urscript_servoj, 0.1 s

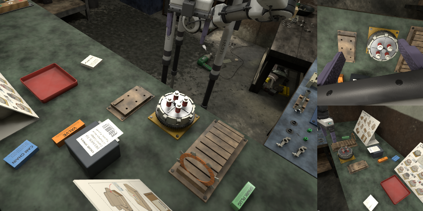R joints -69 116 55 108 52 111 124, 590 33 277, 0 0 -100, -2 100 0, 97. Torso joints 544. Base. Camera 1192 152 610, -64 -20 -74, -36 93 7
servoj([-1.2107, 2.0238, 0.9525, 1.8848, 0.8993, 1.9398, 2.1652])
rq_move(29)
set_torso([0.544])
set_base([0.000, 0.000, 0.0000])

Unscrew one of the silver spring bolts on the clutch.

servoj([-1.1479, 2.0208, 1.0536, 1.7523, 0.9979, 1.9334, 2.2477])
rq_move(122)
